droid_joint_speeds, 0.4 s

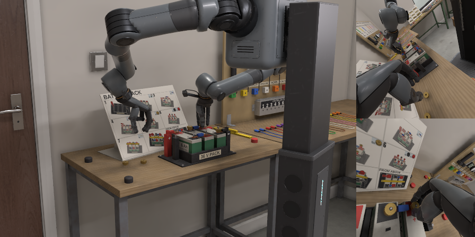R joints 24 48 -72 115 8 -99 127, 438 -186 122, -1 0 -100, 60 -80 0, 12, tips 10 33 122, 25 60 125, 6 63 125, -13 56 121. L joints 63 60 -86 96 120 -48 -78, 491 146 156, 0 0 -100, 27 96 0, 25, tips 16 -26 124, 25 -68 124, 6 -67 124, -13 -40 67. Torso joints 837. Base. Camera -562 1270 538, 60 -77 -22, -79 -61 0

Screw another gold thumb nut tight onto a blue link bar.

[0.00, 0.00, 0.00, -0.01, 0.00, 0.01, 0.00, 0.90, -0.036, -0.095, 0.048, 0.005, 0.059, 0.025, 0.000, 0.038, 0.017, -0.001, 0.003, 0.000, 0.00, 0.00, 0.00, -0.01, 0.00, -0.01, -0.01, 0.74, 0.000, 0.000, 0.000, 0.000, 0.000, 0.000, 0.000, 0.000, 0.000, 0.000, 0.000, 0.000, 0.000, 0.000, 0.000, -0.002]
